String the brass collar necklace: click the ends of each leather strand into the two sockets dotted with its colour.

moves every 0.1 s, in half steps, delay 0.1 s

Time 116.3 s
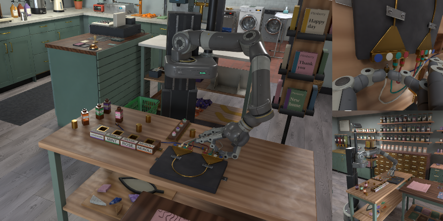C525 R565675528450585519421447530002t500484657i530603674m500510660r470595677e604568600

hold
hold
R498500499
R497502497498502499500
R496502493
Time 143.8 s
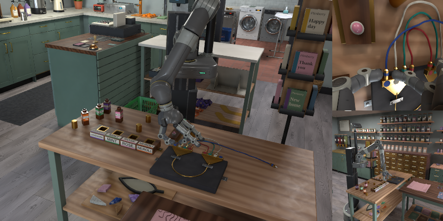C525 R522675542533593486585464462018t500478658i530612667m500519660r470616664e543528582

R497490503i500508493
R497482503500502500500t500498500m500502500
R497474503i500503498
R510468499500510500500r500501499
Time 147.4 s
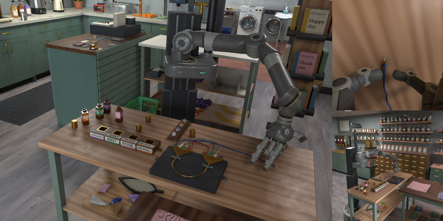C525 R624674517492599492428489432020t500477658i530625657m500521660r470625657e615574614

R502526501
R501520502
R500514500
R500508500
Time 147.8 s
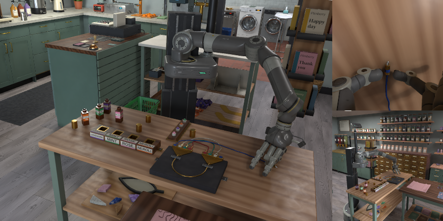C525 R625681517493600493428490432020t500477658i530625657m500521660r470625657e614577613

hold
hold
Rt500503500m500497500
Rt500506500m500495500
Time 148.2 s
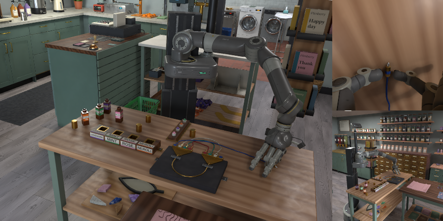C525 R625682518493600493428490432020t500477658i530625657m500521660r470625657e614578613

Rm500495500
Rm500495500
Rt500503500m500495500
Rt500503500m500495500
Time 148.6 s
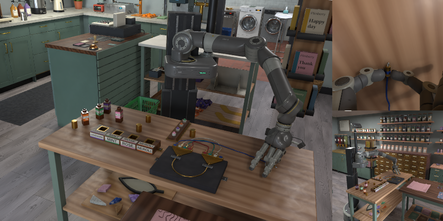C525 R625682517493600493428490432009t500483658i530625657m500515660r470625657e614577613

Rt500504500m500495500
Rt500504500m500498500
Rt500502498i500499501m500495497r500499501
Ri500497502r500496503
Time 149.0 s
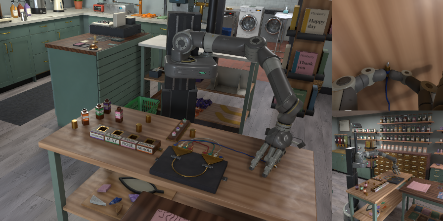C525 R625682517493600493428490432004t500485659i530625657m500513661r470625657e614577613

Rt500503498i500497503m500493497r500495505
R498494501t500503498i500497503r500494505
R498486501t500504498i500494504m500493497r500495504
R500478500t500505497i500497503m500492496r500498501
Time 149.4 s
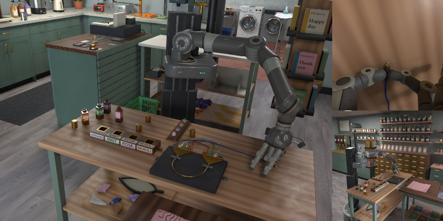C525 R624682518493600493428490432004t500485658i530622659m500511660r470621660e614577613

R500472500
R500466500t500506497i500502498m500491495r500505496
R500464500e502484508
R500476500t500507496i500501499m500489494r500504497
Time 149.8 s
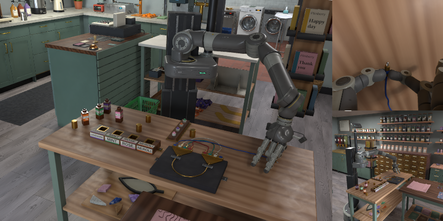C525 R625675517493600493428490432003t500485658i530616665m500511660r470614666e614573614

hold
Rt500508495i500503498m500488493r500502498
hold
R498500501t500509495i500502498m500486492r500501499
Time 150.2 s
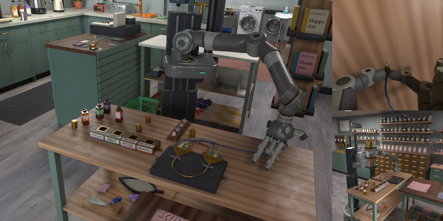C525 R625673517493600493428490432003t500485658i530615666m500511660r470614666e615572615

R492498502499504502500
R485496504497510503500t500510494i500499500m500485491r500503498
R471494508494518508500i500496503m500484491
R457492510491526513500t500511493i500493504m500484490r500502498
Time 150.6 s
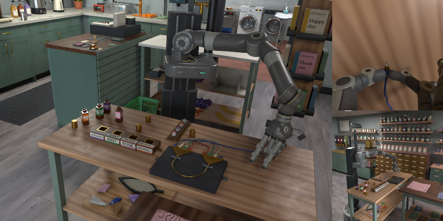C525 R622672518491599492424488436003t500485658i530615665m500511660r470613667e615572616

R448492513492534515500i500493505m500483490
R442494514492538515500
R441494513492538517500t500512492i500495503m500482488r500496503
R443494512493538519500m500481488r500493505e509538518
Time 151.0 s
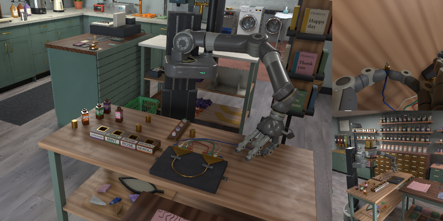C525 R610671521478597489412475459003t500485659i530608670m500511660r470614666e619574622

R441496513495538520500
R441498513495540520500t500513492i500497501m500480487r500497502
R441496511497540520500
R443498512499538519500t500514491i500497501m500478486r500498501
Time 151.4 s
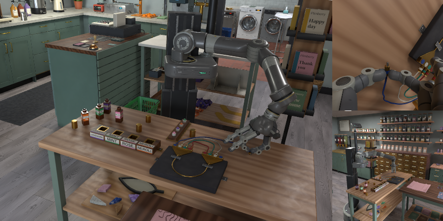C525 R597670524462592494409461488003t500485659i530603672m500511660r470608670e620582624

R443498510501538518500
R443496510502540516500t500515490i500498502m500477485r500497501
R442498508504538513500t500516490i500498502m500477484r500497502
R442500508503536510500t500516489i500497502m500476483r500496502
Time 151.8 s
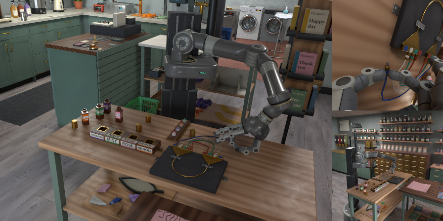C525 R584669526451587508415450514003t500485659i530601673m500511661r470605671e617587618

R449506504501528504500m500475483r500495503
R459514501501520502500e484516471
R470522498500512500500t500517488i500497501m500474481r500496502e487524483
R477526494500504500500e489520484
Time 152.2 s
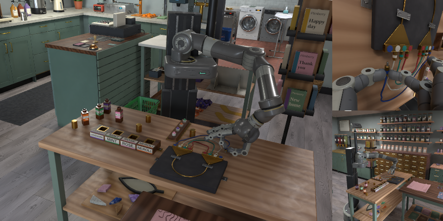C525 R574671527450585518421447530003t500485659i530598675m500511661r470600674e613590611

R486522494
R493516496i500499501r500498501
R498506499
hold
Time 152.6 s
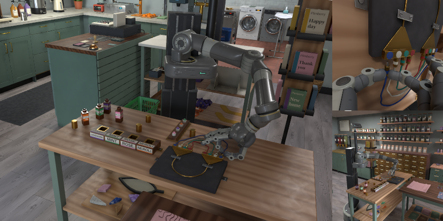C525 R571675526450585519421447531003t500485659i530596676m500511661r470598675e611593609

hold
hold
R499498498
R499500496
R496500495
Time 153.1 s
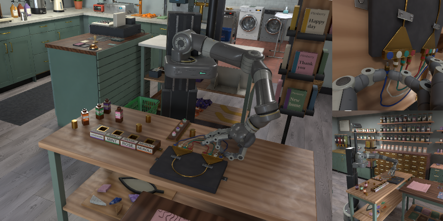C525 R571675526450585519421447530003t500485659i530595676m500511661r470597676e611593609

R496500493
R495500491
R495500491
R495500491
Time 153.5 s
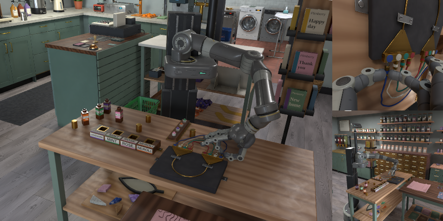C525 R571675525450585519421447530003t500485659i530595676m500511661r470597676e610593607

R495500491
R495500489
R495500489
R495500489
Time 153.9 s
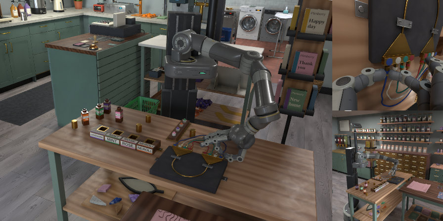C525 R570675523450585519421447530003t500485659i530595676m500511661r470597676e609593605

R495500489
R492502488
R492502488
R493502490
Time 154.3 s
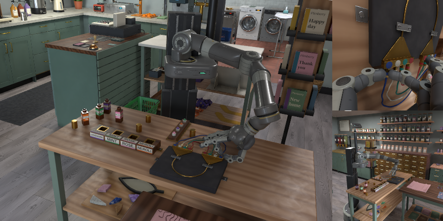C525 R569675521451585519421447530003t500485659i530595676m500511660r470597676e607593603

hold
hold
R498502499
R499500502
